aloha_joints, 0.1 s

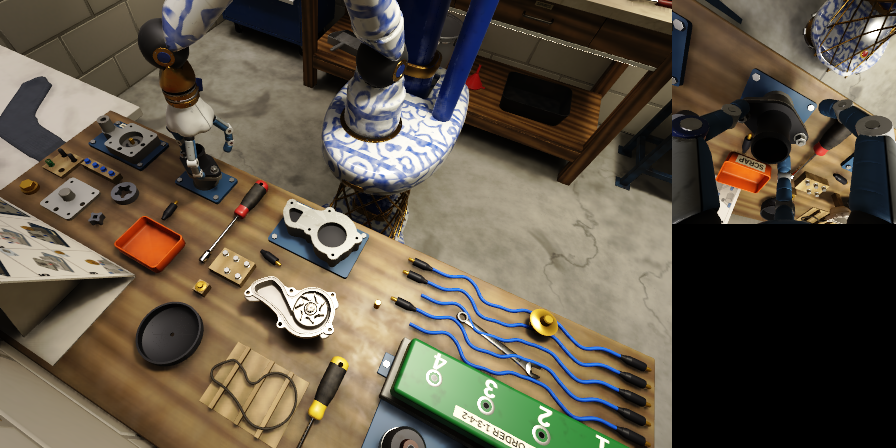R joints 17 23 -25 111 12 48 -139, 390 -257 86, 0 -1 -100, -1 100 -1, 88, tips 0 -52 146, 45 26 147, -45 26 147. Torso joints 516. Base. Camera 753 231 671, -50 -22 -84, -47 88 5
[0.300, 0.395, -0.432, 1.943, 0.210, 0.846, -2.427, 0.62, 0.000, -0.052, 0.146, 0.045, 0.026, 0.147, -0.045, 0.026, 0.147, 0.516, 0.000, 0.000, 0.000]

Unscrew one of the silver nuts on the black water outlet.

[0.295, 0.423, -0.423, 1.900, 0.215, 0.864, -2.411, 0.62, 0.000, -0.051, 0.146, 0.045, 0.026, 0.146, -0.045, 0.026, 0.146, 0.516, 0.000, 0.000, -0.001]
